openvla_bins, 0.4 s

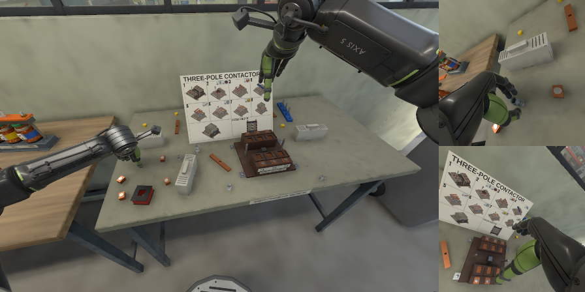R 133 -172 480, 0 72 69, 9 -69 72, 96, tips 15 -12 123, 21 106 124, 4 106 125, -13 107 122, -28 104 102. L -324 62 648, 0 72 69, 64 54 -56, 28, tips 15 -25 124, 24 -68 126, 6 -68 125, -10 -40 67, -22 -39 60. Base. Camera 536, 0 -72 -70

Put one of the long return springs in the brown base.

128 128 128 128 128 128 255 128 128 128 128 128 128 128 128 128 128 128 128 128 128 128 128 128 128 128 128 128 53 128 125 128 128 132 128 128 131 128 128 128 128 128 128 128 128 128 128
